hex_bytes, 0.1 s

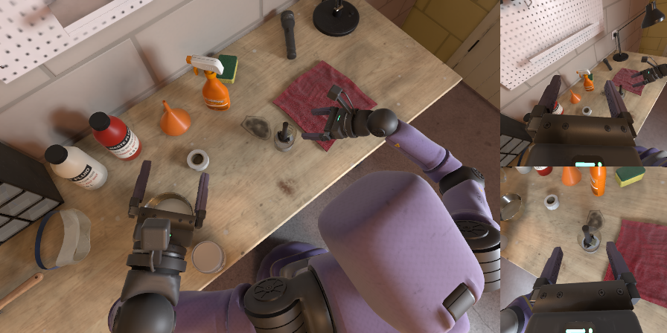R 135 705 374, -77 56 30, 39 5 92, 68. L -117 386 127, 9 7 99, 92 38 -11, 68. Camera 895, -4 94 34, 100 4 0

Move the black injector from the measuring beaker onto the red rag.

7AE7FA8A07D97C77E00007FD7FB7FF800800800000
